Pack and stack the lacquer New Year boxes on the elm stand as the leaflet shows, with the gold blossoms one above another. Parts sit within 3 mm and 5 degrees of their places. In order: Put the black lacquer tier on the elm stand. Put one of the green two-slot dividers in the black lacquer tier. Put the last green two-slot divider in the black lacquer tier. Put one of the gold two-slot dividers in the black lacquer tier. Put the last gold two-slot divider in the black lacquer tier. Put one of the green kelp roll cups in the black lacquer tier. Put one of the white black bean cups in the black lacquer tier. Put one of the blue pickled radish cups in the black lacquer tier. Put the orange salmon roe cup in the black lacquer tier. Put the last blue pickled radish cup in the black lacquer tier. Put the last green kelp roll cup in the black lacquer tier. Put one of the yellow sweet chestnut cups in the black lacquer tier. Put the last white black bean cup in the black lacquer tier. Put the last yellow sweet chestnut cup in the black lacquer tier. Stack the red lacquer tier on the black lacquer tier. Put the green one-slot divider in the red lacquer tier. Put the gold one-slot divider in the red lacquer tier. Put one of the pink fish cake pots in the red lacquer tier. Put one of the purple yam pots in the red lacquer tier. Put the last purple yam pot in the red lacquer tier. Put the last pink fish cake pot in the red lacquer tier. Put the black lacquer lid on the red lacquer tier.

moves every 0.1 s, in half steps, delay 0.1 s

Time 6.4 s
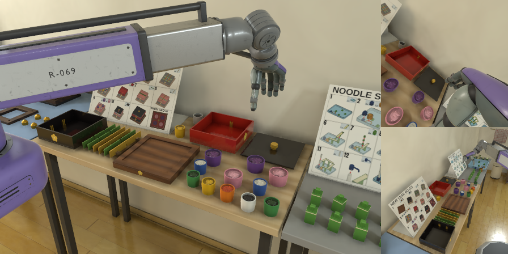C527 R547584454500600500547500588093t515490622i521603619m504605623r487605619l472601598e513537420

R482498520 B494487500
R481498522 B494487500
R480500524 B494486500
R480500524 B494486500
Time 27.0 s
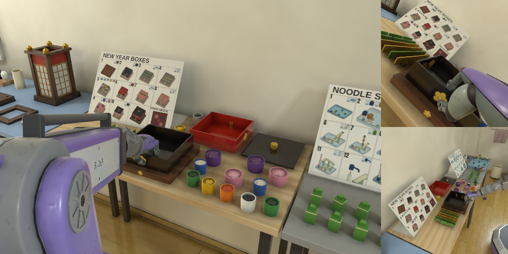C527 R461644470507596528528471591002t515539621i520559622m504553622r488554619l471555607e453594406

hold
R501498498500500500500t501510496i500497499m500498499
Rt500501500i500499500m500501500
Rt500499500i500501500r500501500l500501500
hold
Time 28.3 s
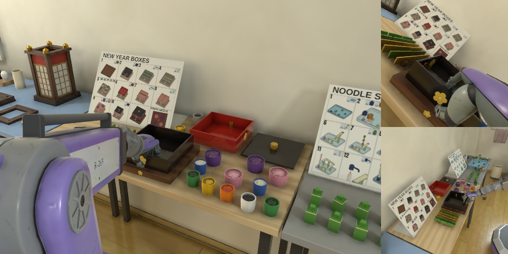C527 R461644470507596528528471592026t515528622i520571623m504567623r487567619l472569608e454594406

R501490498
R501474498l500501500
R501458498
R501446498l499501500
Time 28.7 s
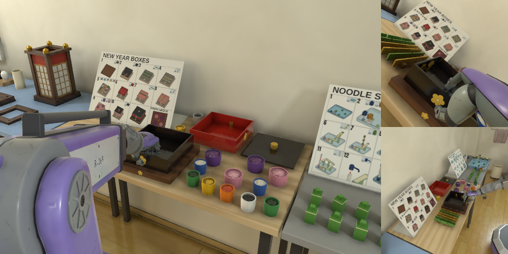C527 R461641470507596528528471592026t515527622i520568623m504568623r487568619l473571608e453592406

R501444498
R501452498
R501468498
hold
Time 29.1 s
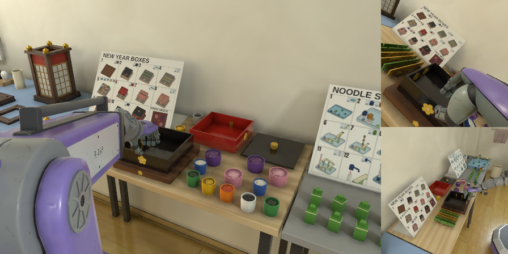C527 R461631470507596528528471592026t515527622i520568623m504568623r487568619l472572608e453583405

hold
R503498499
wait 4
R501500498
hold
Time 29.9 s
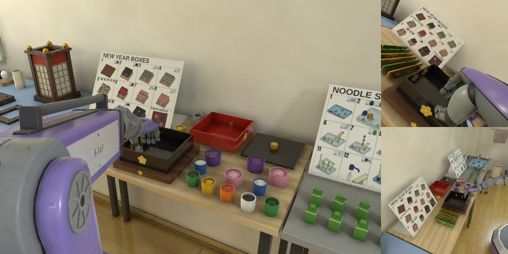C527 R461630470507596528528471592026t515527622i520568623m504568623r487568619l472572608e454582405

R501500498
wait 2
B501501500
B507507500
B517518500
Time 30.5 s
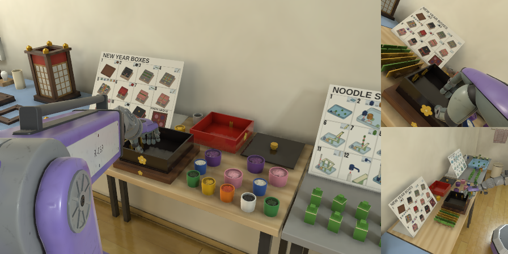C527 R461630470507596528528471592026t515527622i520568623m504568623r487568619l472572608e453582405

B526528500
B530533500
B527530500
B519521500
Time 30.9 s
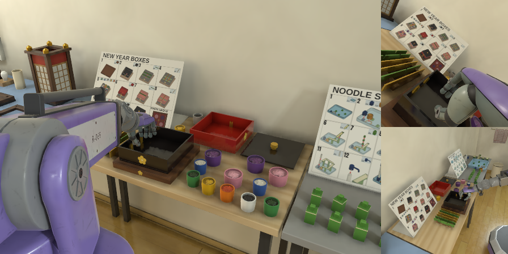C527 R458630481507596528528471591026t515527622i520568623m504568623r487568619l472572608e449582418

hold
hold
hold
hold
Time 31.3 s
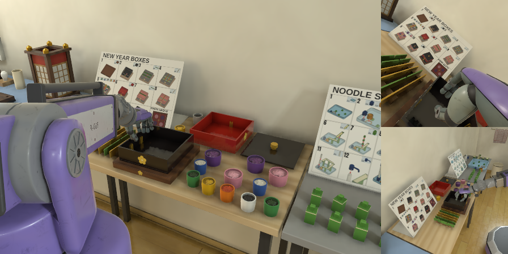C527 R454630490507596528528471592026t515527622i520568623m504568623r487568619l472572608e447582425

hold
hold
hold
R497492503500494500500t500503500i501495500m500497500r500499500l501501500
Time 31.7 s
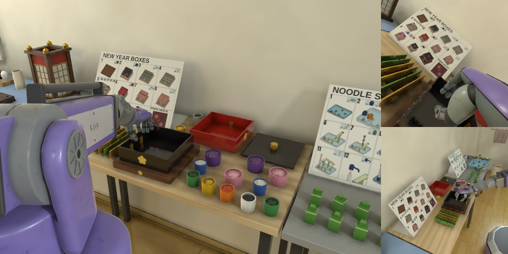C527 R454630490507596528528471592026t515527622i520568623m504568623r487568619l472572608e446582425

R490488508497488501500t500505500i501493499m500494500r500496500l501498500
R479490517495480502500t500505500l501494500
R470494522493472501500t500504500r500496500l500492500
R465498528493466501500t501507498i499496500m500498499r500497500
